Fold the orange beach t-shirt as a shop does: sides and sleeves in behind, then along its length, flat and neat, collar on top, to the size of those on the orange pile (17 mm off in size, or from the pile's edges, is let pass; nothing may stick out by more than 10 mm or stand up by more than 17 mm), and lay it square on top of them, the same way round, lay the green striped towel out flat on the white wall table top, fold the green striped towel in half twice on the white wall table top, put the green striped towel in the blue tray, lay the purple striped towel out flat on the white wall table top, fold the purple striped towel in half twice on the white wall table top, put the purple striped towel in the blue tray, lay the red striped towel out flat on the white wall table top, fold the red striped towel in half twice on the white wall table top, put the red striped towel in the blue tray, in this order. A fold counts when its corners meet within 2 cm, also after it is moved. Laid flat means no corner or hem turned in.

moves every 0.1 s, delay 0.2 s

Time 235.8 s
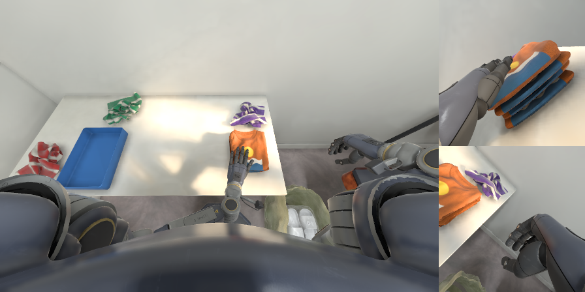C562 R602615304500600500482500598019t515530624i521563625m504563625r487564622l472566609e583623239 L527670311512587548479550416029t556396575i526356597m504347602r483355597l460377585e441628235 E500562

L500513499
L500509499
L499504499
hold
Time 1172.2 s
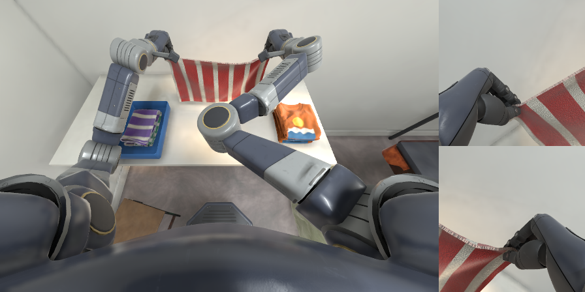C562 R547585399492585552488447584000t515539626i521552626m503550625r487547622l472549610e503570300 L454585399507585553489553416000t515461625i521450626m504450626r488453621l472451610e413600295 E500562

hold
hold
hold
hold
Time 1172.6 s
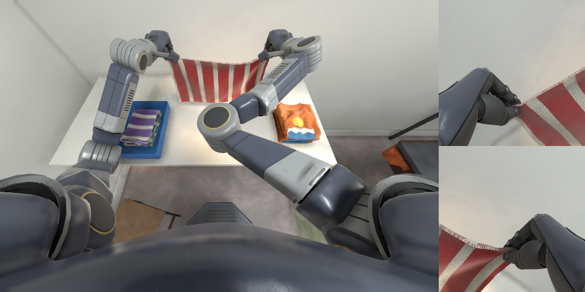C562 R547585399492585552488447584000t515539626i521552626m503550625r487547622l472549610e503570300 L454585399507585553489553416000t515461625i521450626m504450626r488453621l472451610e413600295 E500562

hold
hold
hold
hold
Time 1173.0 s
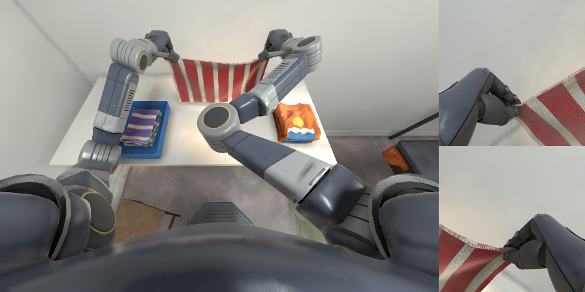C562 R547585399492585552488447584000t515539626i521552626m503550625r487547622l472549610e503570300 L454585399507585553489553416000t515461625i521450626m504450626r488453621l472451610e413600295 E500562

hold
hold
hold
hold
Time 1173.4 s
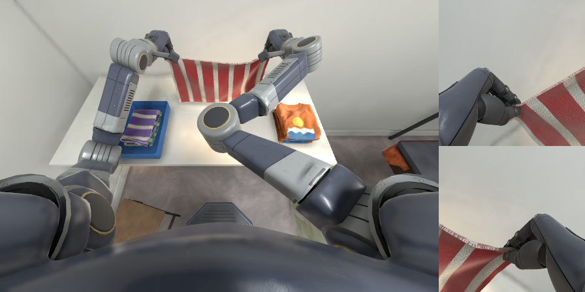C562 R547585399492585552488447584000t515539626i521552626m503550625r487547622l472549610e503570300 L454585399507585553489553416000t515461625i521450626m504450626r488453621l472451610e413600295 E500562

hold
Re503510500
Re510527500
Re516537500
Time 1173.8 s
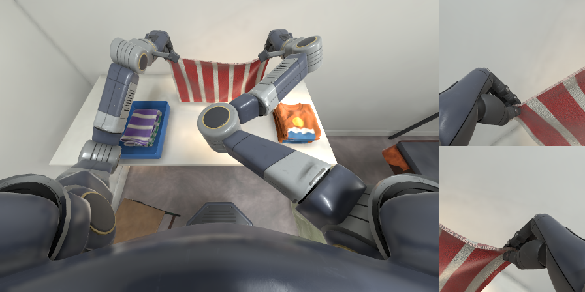C562 R547585399492585553488447584000t515539626i521552626m503550625r487547622l472549610e503570300 L454585399507585553489553416000t515461625i521450626m504450626r488453621l472451610e413600295 E500562

Re519538499
Re522536499
Re525534499
Re527531499
